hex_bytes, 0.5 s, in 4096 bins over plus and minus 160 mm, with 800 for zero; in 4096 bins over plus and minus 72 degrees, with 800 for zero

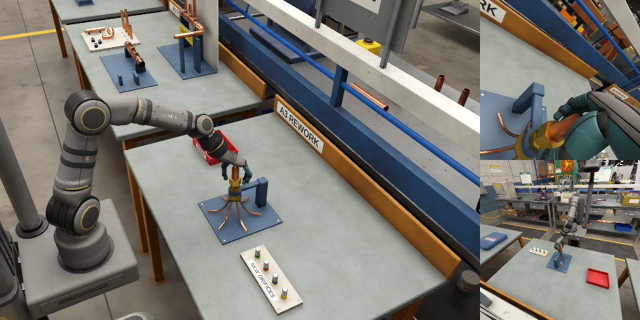R 10 860 977, -1 100 1, 99 1 -16, 44, tips 13 11 105, 20 67 106, 6 68 106. Base. Camera 1024, 2 63 78, 100 -3 0

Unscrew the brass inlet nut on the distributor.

8018017FB7F4805EA87FC80282F8008007DB8008007D2801800800800
